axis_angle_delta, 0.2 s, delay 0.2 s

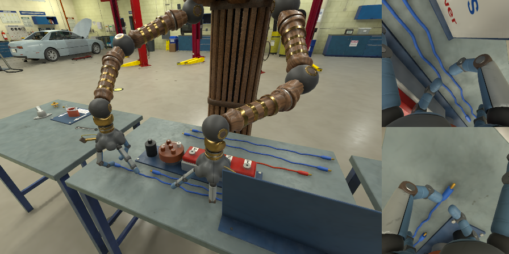R 766 -371 31, 0 0 -100, -98 20 0, 26, tips 0 -23 163, 146 0 157, 0 23 163, -146 0 157. L 773 104 41, 0 0 -100, 96 29 0, 27, tips 0 23 163, 146 0 157, 0 -23 163, -146 0 158. Base. Camera 1211 215 592, -79 -34 -51, -39 92 -2

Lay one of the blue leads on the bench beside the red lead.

right position: 0.0 -0.5 -3.0; rotation: -0.07 -0.13 0.99 0.4; gripper: 2.6; thumb: 0.0 0.0 0.0; index: 0.0 0.0 0.0; middle: 0.0 0.0 0.0
left position: 0.0 0.0 0.0; gripper: 2.7; thumb: 0.0 0.0 0.0; index: 0.0 0.0 0.0; middle: 0.0 0.0 0.0; ring: 0.0 0.0 -0.1
base: 0.0 0.0 0.0
